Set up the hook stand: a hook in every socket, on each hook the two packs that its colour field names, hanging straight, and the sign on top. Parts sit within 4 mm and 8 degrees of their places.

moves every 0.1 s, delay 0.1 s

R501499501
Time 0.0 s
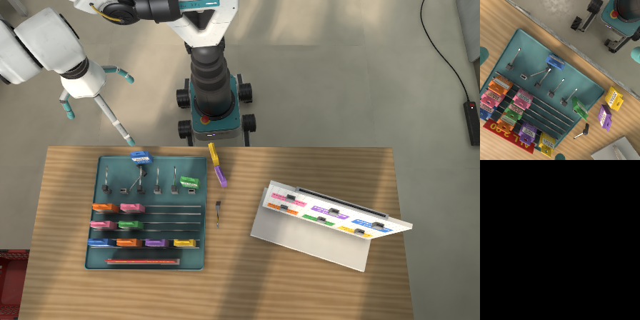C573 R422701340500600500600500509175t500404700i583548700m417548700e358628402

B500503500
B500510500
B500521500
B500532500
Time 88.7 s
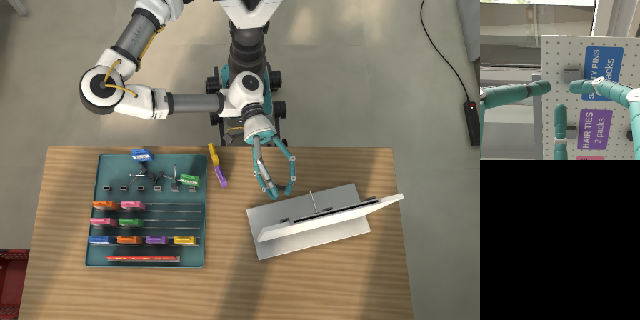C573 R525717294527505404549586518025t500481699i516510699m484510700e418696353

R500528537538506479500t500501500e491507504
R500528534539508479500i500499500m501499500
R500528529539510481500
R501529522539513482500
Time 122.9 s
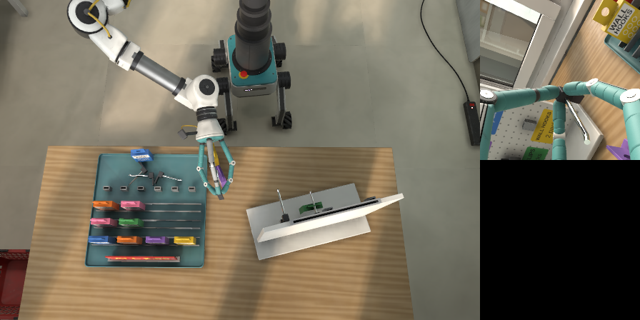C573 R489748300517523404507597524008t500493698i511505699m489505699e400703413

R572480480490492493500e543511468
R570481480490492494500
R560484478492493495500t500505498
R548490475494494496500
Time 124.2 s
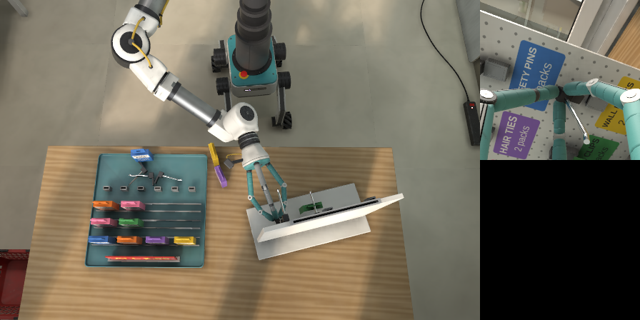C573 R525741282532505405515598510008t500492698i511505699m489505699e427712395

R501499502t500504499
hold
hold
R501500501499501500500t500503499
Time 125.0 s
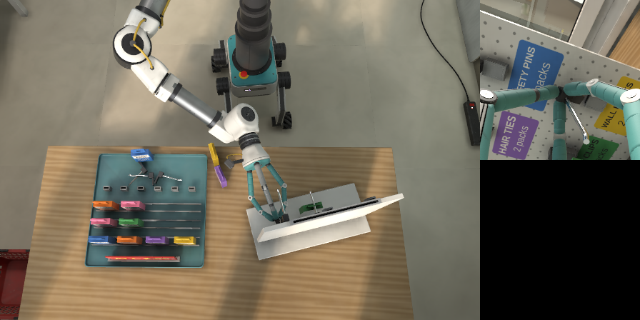C573 R525741282531502405516598507008t500492698i510505699m489506699e428714395

R502503500i478496492
R500502502
Re500498500
R499499503
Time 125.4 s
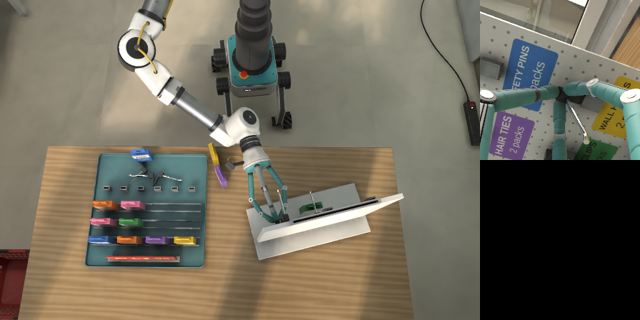C573 R525743281530498405518598504008t500492698i510506699m489506699e430717395

R499498502501501501500
R501498502504501503500
R502496500507502506500t500502499
R504494498510502509500
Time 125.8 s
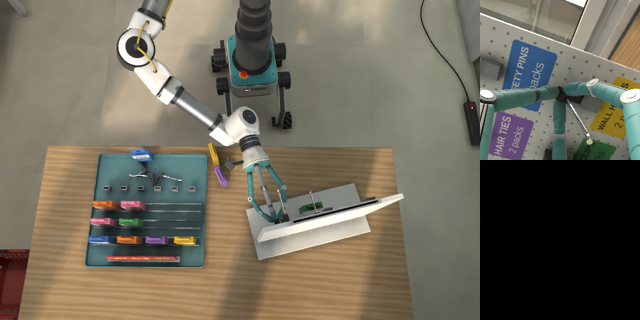C573 R524744282529500404517598505008t500492698i510506699m489506699e430715394

R506493497513502511500
R507493496515502512500
R507494496516502513500
R506494496515502512500
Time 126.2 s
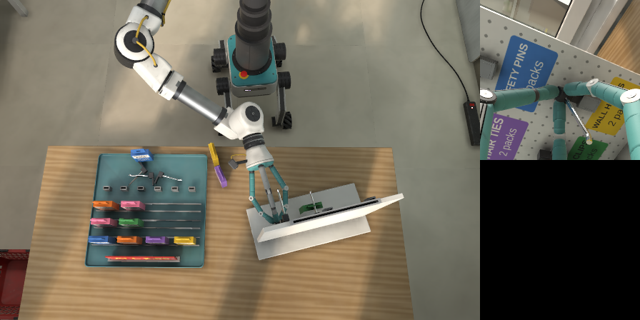C573 R526743280526516405506598518009t500492698i510506699m489505699e431707392

R506496496514501511500
R505498496513501509500
R504500497510501506500
R503503499
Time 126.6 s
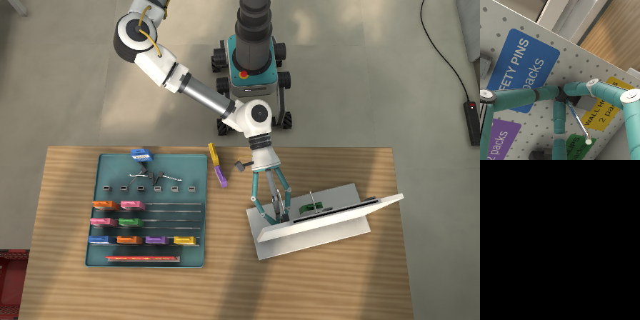C573 R527743279522534409494594534009t500492698i510506699m489505699e436695390

R501505501
R501505501500500501500
R501505502499500500500
R501505502498500500500
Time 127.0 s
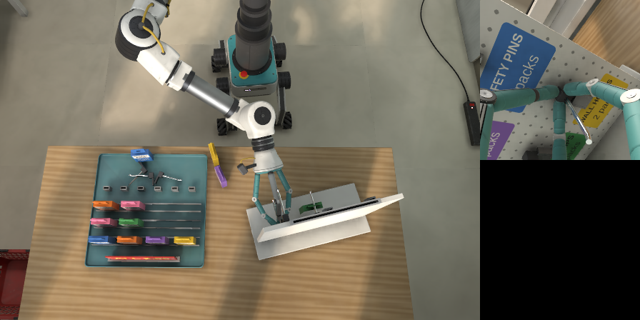C573 R527745278520539410492592539009t500492698i510506699m489505699e438692389

R500505502
hold
hold
hold
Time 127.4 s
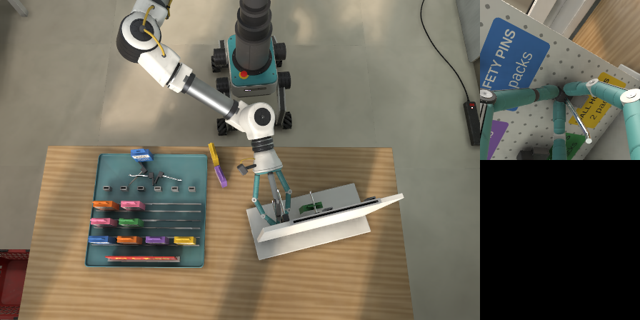C573 R527747278520538410492592537009t500492698i511505699m489505699e438695389

Ri483496494m517496494
Rt500501500i494499498m506499498
Rt500499500i501500500m499500500
Rt500498500i501501500m499501500
Rt500498500i501501500m499501500
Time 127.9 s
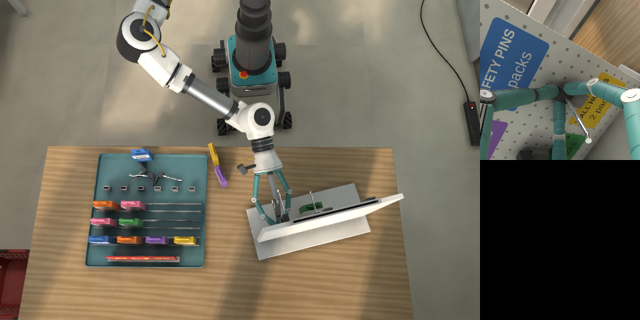C573 R527747278520538410492593537011t500491698i512506699m488506699e438695389

Rt500497500i501502500m499501500
Ri502502500m498502500
Rm499501500
Rt500498501
Rt500497501m500501500
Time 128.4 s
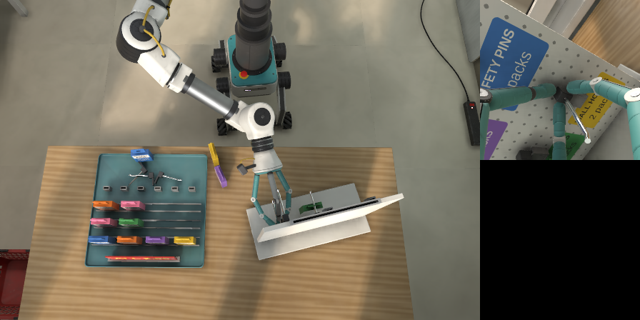C573 R527747278520538410492592537018t500487699i515508700m486507699e438695389

Rt500497501
Rt500498501
Rt500498500
Rt500499500
hold
R500495506t500496500i503502500m497502500
R498489513
R492481523502503499500e487484505
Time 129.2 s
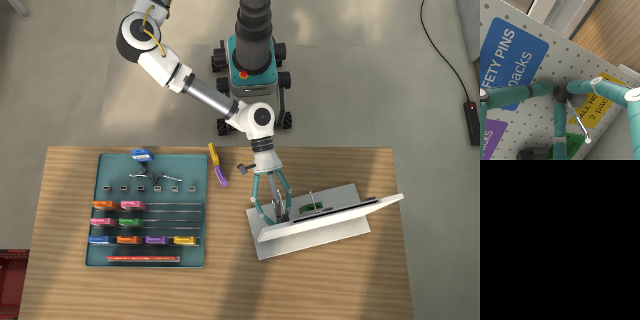C573 R527747279520538410492592537022t500482699i515508700m485509699e437694389

R485474532507508496500e483473508
R476474534514516492500
R468478530521524489500
R461486525526530487500
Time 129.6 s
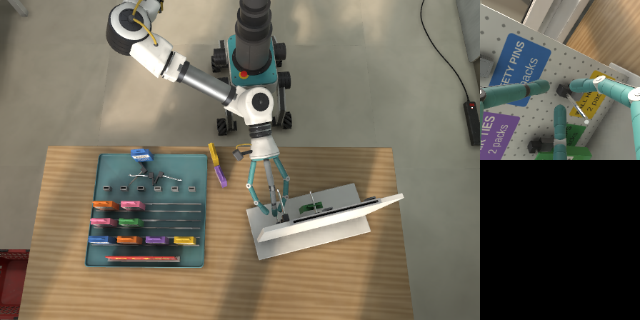C573 R522741287515543411499590543028t500479699i518510700m483510700e432687392

R455493523527534487500
R448499524526536487500
R441504524523538488500e495485505
R435509523521540490500e493491505
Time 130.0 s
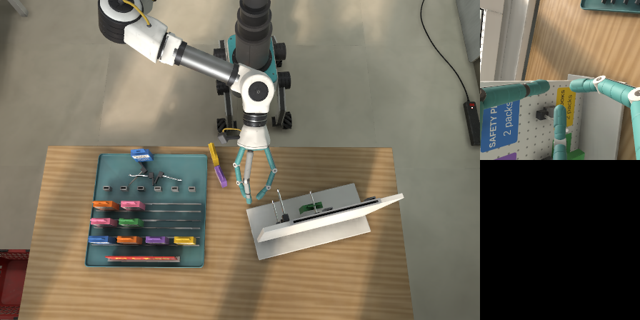C573 R503739298491569428537569562028t500479699i518510700m483510700e430677394

R432512522518542492500
R432516521516543495500
R432519520514544498500
R432522519512544500500e503507497
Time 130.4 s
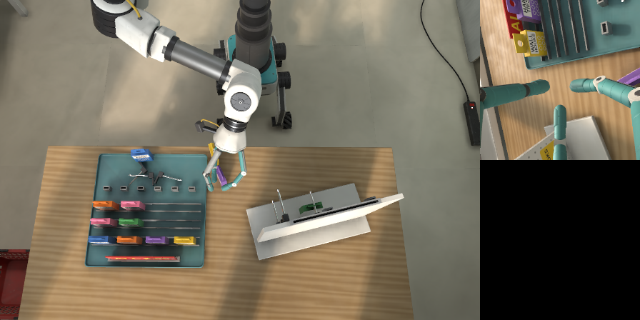C573 R482744305473582451567553551028t500479699i518510700m483510700e428676396

R433526519510545503500
R434529520509545506500
R436532520508544509500
R442535518507540510500
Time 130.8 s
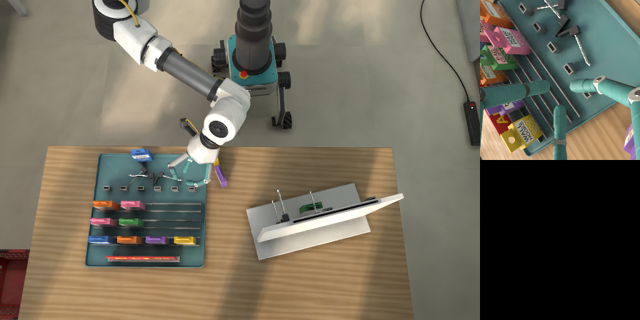C573 R454755315451586486586550512028t500479699i518510700m483510700e430681394

R452537516505533510500
R466536512503523507500e512524492
R482535507501512504500
R494527503
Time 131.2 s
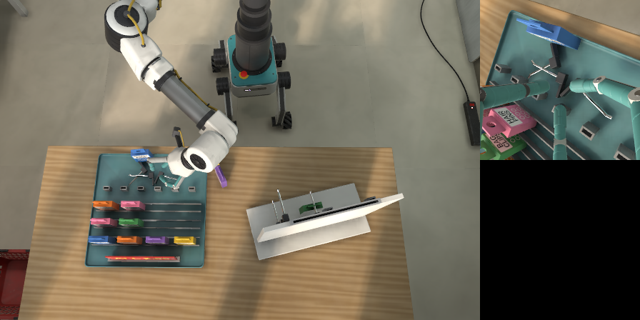C573 R439766321443582510580558486028t500479699i518510700m483510700e433688392

R500516502
hold
hold
hold
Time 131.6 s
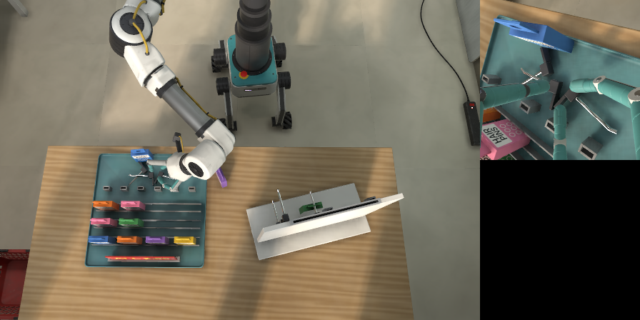C573 R437773322442581512579559483028t500479699i518510700m483510700e434691391

R500506501
R500513500500501501500
R500517501
R501516501
